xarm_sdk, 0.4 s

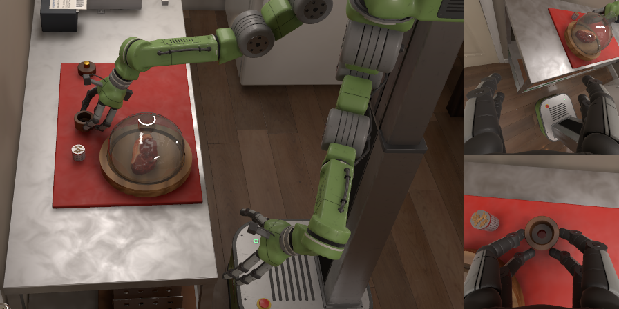R 683 -92 44, 50 8 -86, 17 -99 0, 49, tips 18 -32 147, 18 33 147, -18 20 145, -18 -19 145. L 324 426 169, 52 -44 -73, -30 -90 33, 126, tips 18 74 147, 18 -74 147, -18 -74 147, -18 74 147. Base. Camera 545 1321 1414, -13 -68 -72, -99 8 10
right.set_servo_cartesian([682.8, -91.8, 44.0, -180.0, -30.4, 9.6])
right.set_gripper_position(331)
right.move_thumb(18.5, -31.6, 146.7)
right.move_index(18.4, 33.5, 146.7)
right.move_middle(-18.4, 19.7, 145.0)
right.move_ring(-18.4, -19.0, 145.0)
left.set_servo_cartesian([323.9, 426.3, 169.3, 155.6, -36.5, -3.2])
left.set_gripper_position(850)
left.move_thumb(18.4, 74.0, 146.6)
left.move_index(18.4, -74.1, 146.5)
left.move_middle(-18.4, -74.1, 146.5)
left.move_ring(-18.4, 74.1, 146.5)
base.move(0.0, 0.0, 0.0)

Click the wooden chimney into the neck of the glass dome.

right.set_servo_cartesian([682.3, -90.8, 55.4, -180.0, -30.2, 10.2])
right.set_gripper_position(212)
right.move_thumb(18.4, 10.9, 127.1)
right.move_index(18.4, -22.4, 116.1)
right.move_middle(-18.4, -20.7, 122.3)
right.move_ring(-18.4, 20.8, 122.4)
left.set_servo_cartesian([324.0, 426.4, 169.2, 155.7, -36.6, -3.3])
base.move(0.0, -0.1, 0.0)
